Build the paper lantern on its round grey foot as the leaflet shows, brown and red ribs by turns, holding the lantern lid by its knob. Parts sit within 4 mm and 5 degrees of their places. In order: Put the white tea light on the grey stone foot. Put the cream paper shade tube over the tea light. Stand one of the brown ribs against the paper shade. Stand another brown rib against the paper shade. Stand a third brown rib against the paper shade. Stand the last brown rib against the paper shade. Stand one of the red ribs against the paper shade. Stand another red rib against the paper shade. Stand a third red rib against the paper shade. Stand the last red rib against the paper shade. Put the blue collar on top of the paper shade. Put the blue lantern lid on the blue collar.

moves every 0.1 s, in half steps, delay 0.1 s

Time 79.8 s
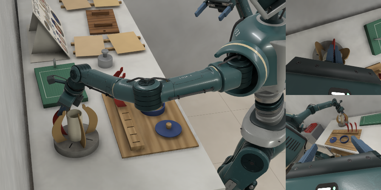C534 R571700689441534427428518567110e640746715 L429754588458590511525500597003e509692534

hold
hold
hold
hold
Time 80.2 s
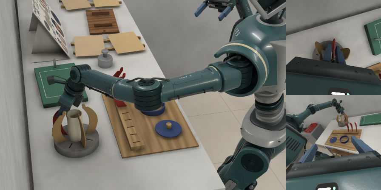C534 R571700689441534427428518567110e640746715 L429754588458590511525500597014e509692534

hold
L502488499e499488498
L506474498
L512454497
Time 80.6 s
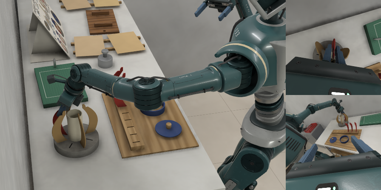C534 R571700689441534427428518567110e639746715 L430752588458590511525500597014e509691534

L517440499
L527436508500496500500
L544446522500492500500
L564470547500486500500
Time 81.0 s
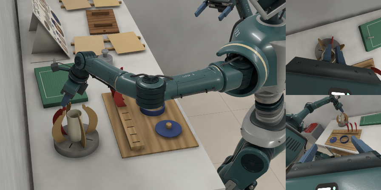C534 R571699689441534427428518567110e639746715 L435740589458590511523499597014e511687530

L578492564500480500500
L584502573499478498500
L584502573499478498500e482490540
L584502573500478500500e482488545
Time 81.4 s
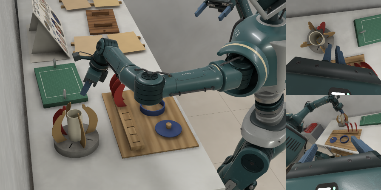C534 R571700689441534427428518567110e639746715 L452737603457590504508499600014e510685533

L584502573500478500500e480492559
L584504573501478497500e480498565
L584504573502478499500e483496571
L583502571500478500500
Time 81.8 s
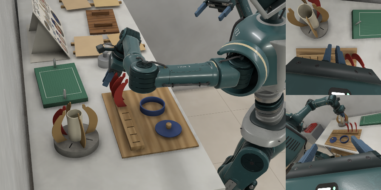C534 R571700689441534427428518567110e640746715 L471738620457590498492499600014e505683545

L582500569500478500500
L573504562502480499500
L556506550502484499500
L530514529499490498500
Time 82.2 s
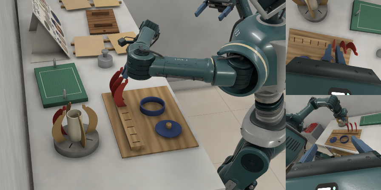C534 R571700689441534427428518567110e639746715 L488739634458590492476498597014e503683563

L507520510
L496514502
hold
hold
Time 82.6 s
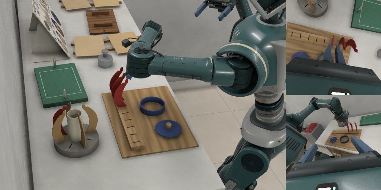C534 R571700689441534427428518567110e639746715 L490742637459591490473499596014e503685569

L497508497500500500506
L491520495
L485536496502500499500
L480546498
L479544496
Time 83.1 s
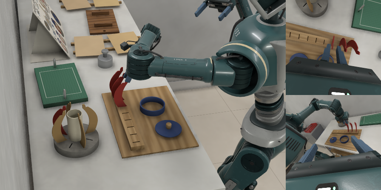C534 R571700689441534427428518567110e640746715 L488746636459591490473498596020e503687568

L485534496
L490524498
L493518499
L496510500
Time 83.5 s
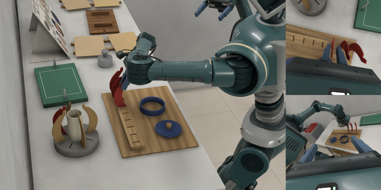C534 R571700689441534427428518567110e640746715 L484754636459591490473498596020e503691567

hold
L500500500
hold
L500500500500500500480
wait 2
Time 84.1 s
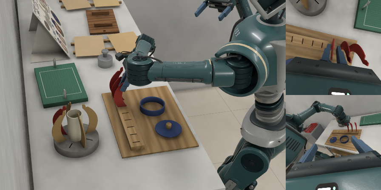C534 R571700689441534427428518567110e640746715 L484755635459591490473498596020e503692567

hold
hold
hold
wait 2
L500486500
